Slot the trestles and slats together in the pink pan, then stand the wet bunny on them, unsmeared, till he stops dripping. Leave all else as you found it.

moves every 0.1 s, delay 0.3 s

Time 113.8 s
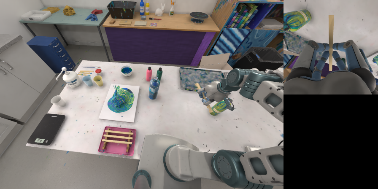C556 R596631338505596528411491545017t500483657i519500657m500519657r482500657e587545251 E514556

R439496525500489503500i486501493m502486493r512501494
R437498521500489503500i486501493m502486493r512501494
R436500516500489502500i486501493m502486493r512501494
R435500511500489502500i486501493m502486493r512501494e485505525
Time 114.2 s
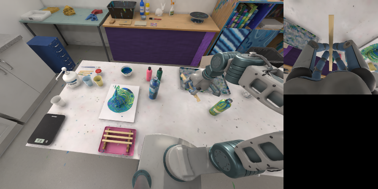C556 R573623349497596528405488530017t500483657i519500657m500519657r482500657e586545260 E514556

R434500504500489503500i486501493m502486493r512501494
R435500496500489503500i486501493m502486493r512501494
R435500492499489503500i486501493m502486493r512501494
R435500487499488502500i486501493m502486493r512501494
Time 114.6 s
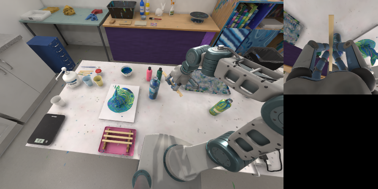C556 R545623356490596526402486515017t500483657i519500657m500519657r482500657e581546272 E514556

R437500483499488502500i485501493m502486493r512501494
R438500479499489503500i485501493m502486493r512501494
R440500475498489503500i485501493m502486493r512501494
R442500469498489502500i486501493m502486493r512501494
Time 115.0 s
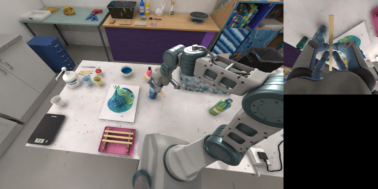C556 R518623352483596523401483498017t500483657i519500657m500519657r482500657e574547280 E514556

R446500462498489502500i485501493m502486493r512501494e479504504
R450500457498489501500i485501492m502486492r512501494
R456500453498489501500i485501492m502485492r512501494
R458502451497488501500i485501492m502486492r512501494
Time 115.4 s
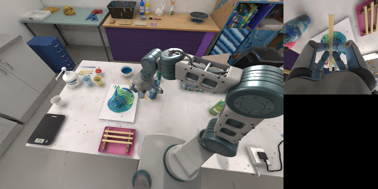C556 R492623340477596517403480483017t500483657i519500657m500519657r482500657e565548286 E514556

R462508448497488501500i485501492m502486493r512501494e484498505
R466515447498489501500i485501492m502486493r512501494e482497506
R471525449498489501500i486501492m502486493r512501494e480498505
R478534449498489500500i486501493m502486493r512501494e477500504
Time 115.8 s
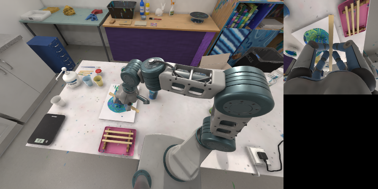C556 R473624320474596510408479468017t500482657i519500656m500518656r482500657e557550287 E514556

R485541452499489497500i486501493m502486493r512501494e471502503
R489547456500489493500t500507497i485501493m502486493r512501494e462505501
R491550458502490488500i485501493m502486493r512501494
R492549459504490485500i485501492m502486493r512501494
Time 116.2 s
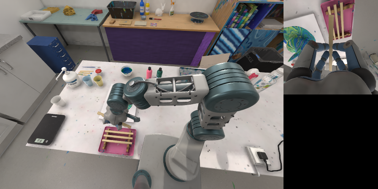C556 R462636298473596504414478455017t500482657i519500656m500518656r482500657e548549289 E514556

R493546463505491485500i485501492m502486493r512501494
R495541470505492487500i485501492m502486493r512501494
R497532481504495492500i485501492m502486493r512501494
R499524490502498496500i485501492m502486493r512501494
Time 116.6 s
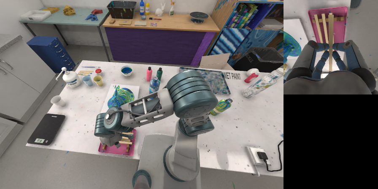C556 R458656280491599505419495442017t500482657i519500656m500518656r482500657e529553287 E514556

R500515497i485501492m502486493r512501494
R500508500i485501492m502486493r512501494
R500503500i485501492m502486493r512501494
Ri485501492m502486493r512501494
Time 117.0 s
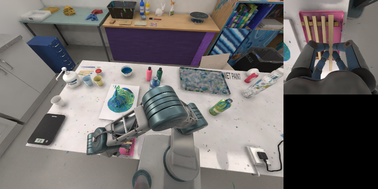C556 R458669273502600509423507437017t500482657i519500656m500518656r482500657e513560282 E514556

R500500500i485501492m502486493r512501494
R500500500i485501492m502486493r512501494
Ri485501492m502486493r512501494
Ri485501492m502486493r512501494
Ri485501492m502486493r512501494
R500505500i485501492m503486493r511501494
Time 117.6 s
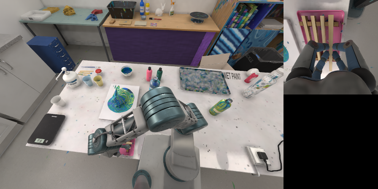C556 R457671273501600509423507437017t500482657i519500656m500518656r482500657e512561281 E514556

R501514500i485501492m503486493r511501494
R501519500501499501500i485501492m503486493r512501494
R500517500i485501492m503486493r512501494
R500513500i485501492m503486493r512501494
R500509500i485501492m503486493r512501494
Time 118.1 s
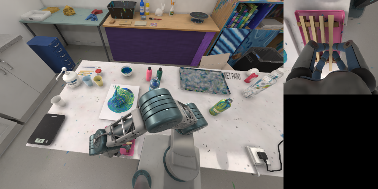C556 R458675273501600509423507437017t500482657i519500656m500518656r482500656e510562281 E514556

R500508500i485501492m503486493r511501494
R500508500i485501492m503486493r511501494
R500506500i485501492m503486493r511501494
R500503500i486501493m503486493r512501495
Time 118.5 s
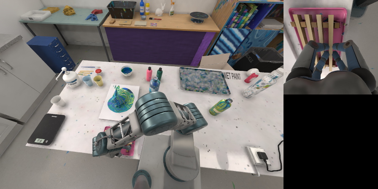C556 R458680273501599510423507436017t500482657i519500656m500518656r482500656e508565280 E514556

Ri486501493m503486493r512501495
Ri486501493m503486493r512501495
Ri486501493m503486493r512501494
Rt500506497i490501495m502490495r509501496
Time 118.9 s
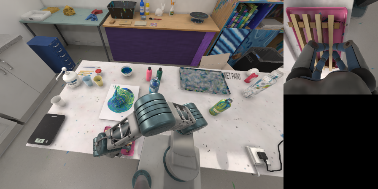C556 R457682273500600510423507437017t500482657i518500656m500518656r482500656e507566280 E514556

R500501500t500502499i496500499m501497499r503500499
R500500500t500499500i501500500m500501500r499500500
Rt500497500i503500500m500503500r497500500
R500501499t500496500i504500500m500504500r496500500
hold
R500500499i502500500r497500500
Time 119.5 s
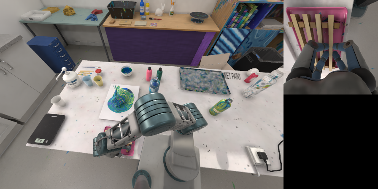C556 R457681273500600510423507436020t500481657i520500657m500520657r480500657e507566280 E514556

Rt500497501i500500499m500500499
Rm500499500r498500500
Ri499500500r498500500
hold
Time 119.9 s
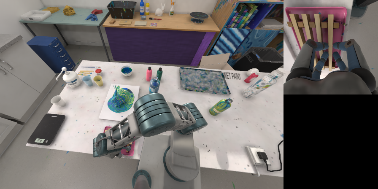C556 R457682273500599510423507436026t500478657i523500657m500523657r478500657e507566279 E514556

Rt500498500
hold
R501493500
R501479500
R500475500
R500485500i501500500m500501500
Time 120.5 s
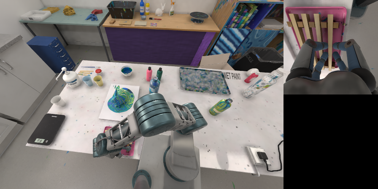C556 R457681273500599510423507436026t500477657i522500656m500522656r476500656e507566279 E514556

Ri502500501m500502501r500500501
Rm500503501
Rt500499501i502500501r500500501
R500498501t500493500i508500500m500508500r493500500
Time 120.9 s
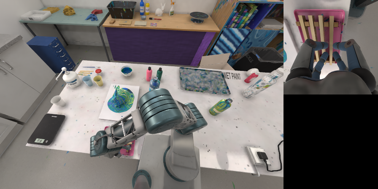C556 R458674273500600510423507436027t500476657i522500656m500522657r476500657e510562280 E514556

R500486505498501502500t500481500i519500500m500519500r481500500
R500472511496501506500t500474500i530500500m500530500r470500500
R501460520495500510500t500469501i537500500m500537500r463500500
R502453527495500513500t500462500i540500500m500540500r461500500
R501449532495500514500t500470500i531500500m500530500r470500500e554481515
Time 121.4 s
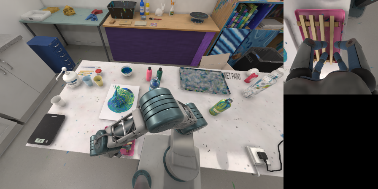C556 R458672274499600509423505437042t500469657i530500657m500530657r470500658e512561281 E514556

R501447533496500514500t500480499i519500499r481500499
R500446534499501510500m500508499
R499447534501502505500
R498448536502502502500
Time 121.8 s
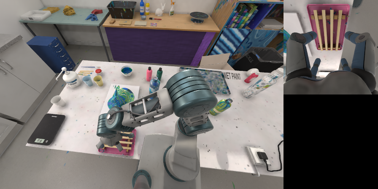C556 R457653284482598502423487437126t500427658i572500658m500572658r428500659e531552288 E514556

R499450539503501501500
R499457545504501500500
R498464550504502500500
R498475556505502501500
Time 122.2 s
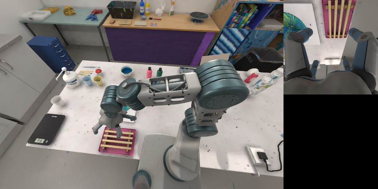C556 R457630298472596502424479438142t500419657i580500657m500580658r420500658e545548291 E514556

R498486560505502501500
R499495563505502500500
R498499564506502500500
R498500563506503501500
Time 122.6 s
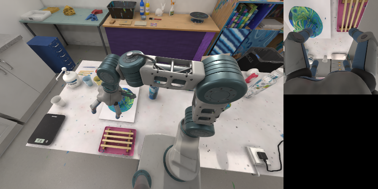C556 R457615319471595508423482439142t500419657i580500657m500580657r420500658e545548295 E514556

R498500563506503501500
R498502563505502500500e482514524
R498505563505502499500
R498517559501502496500
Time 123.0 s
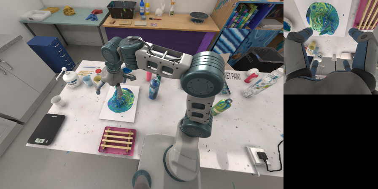C556 R456613346471594516422486440142t500419657i580500657m500580657r420500658e539550302 E514556

R497530551496501493500
R496547535488501489500
R497555519483501487500
R498550508483500488500
